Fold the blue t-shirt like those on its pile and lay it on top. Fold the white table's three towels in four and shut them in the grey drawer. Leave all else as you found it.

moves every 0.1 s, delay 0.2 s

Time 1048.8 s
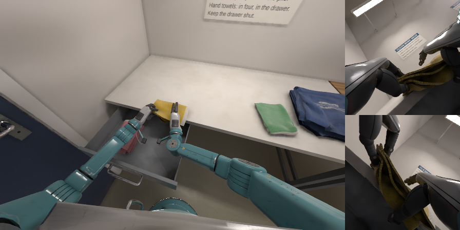C548 R503631364504561579504421561096t515500625i522616620m504623622e557595273 L475621365543556571471583452005t514465624i522446627m502445627e416603256 E505550

R499498495
R499496495e504499501
R499495496
R500495498
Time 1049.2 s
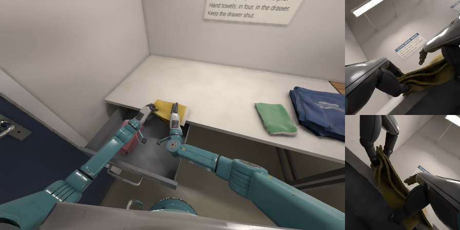C548 R503631362504561579504421561096t515500625i522616620m504623622e558596273 L475621365543556571471583452005t514465624i522446627m502445627e416603256 E505550

R500495499
R500493500
R499492500
R500492500
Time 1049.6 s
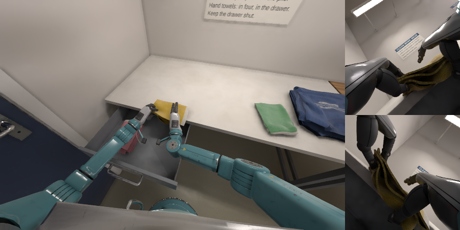C548 R503629361504561579504421561096t515500625i522616620m504623622e560595273 L475621365543556571471583452005t514465624i522446627m502445627e416603256 E505550

R500492500
R501493500
R500493499
R501493499
